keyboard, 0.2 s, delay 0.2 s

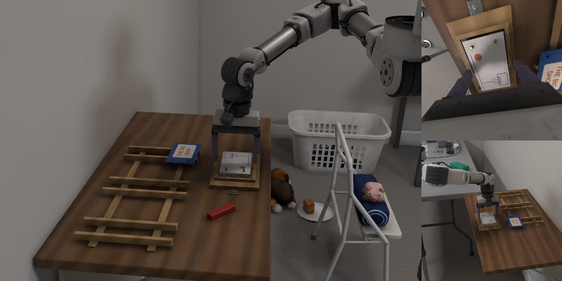R 70 560 1208, 0 100 -1, -99 0 10, 91. Base. Camera 604, 1 39 92, 100 -1 0

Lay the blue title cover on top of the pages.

> a35 r1 w18 e1
